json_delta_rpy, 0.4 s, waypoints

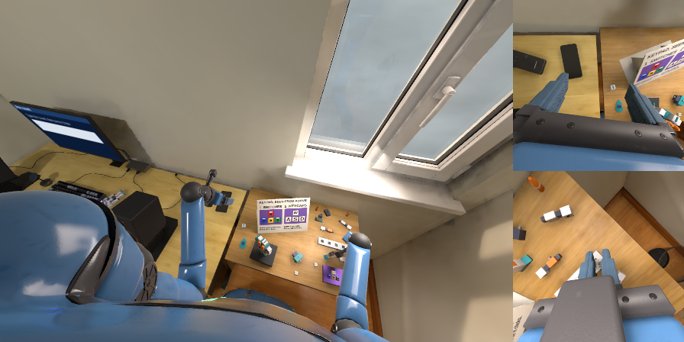R 507 -358 827, 35 -26 -90, -59 -81 0, 14. L 467 292 1039, 51 -11 -85, -21 -98 -1, 94. Base. Camera 105 22 1711, 63 18 -76, 28 -96 0

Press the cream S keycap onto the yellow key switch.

{"right": {"position": {"x": -41.0, "y": 13.8, "z": 2.0}, "rotation": {"roll": 0.4, "pitch": 0.2, "yaw": -35.4}, "grip": 0.10}, "left": {"position": {"x": 0.1, "y": -0.1, "z": 0.0}}, "base": {"forward": 0.0, "left": -0.1, "turn_left": 0.0}}
